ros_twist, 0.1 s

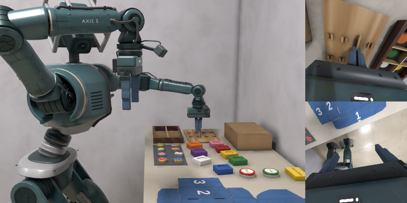R 307 -326 1113, 0 0 -100, 0 -100 0, 110. L 506 450 837, 0 0 -100, -99 -15 0, 3. Base. Camera 463 -1136 1246, -12 98 -16, 99 12 -1

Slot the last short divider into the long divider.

right_twist: {linear: {x: 0.000, y: 0.000, z: 0.000}, angular: {x: 0.00, y: 0.00, z: 0.00}}
right_gripper: {position: 0.110}
left_twist: {linear: {x: -0.105, y: 0.034, z: 0.065}, angular: {x: 0.00, y: -0.01, z: 1.19}}
left_gripper: {position: 0.000}
cmd_vel: {linear: {x: 0.000, y: 0.000}, angular: {z: 0.00}}
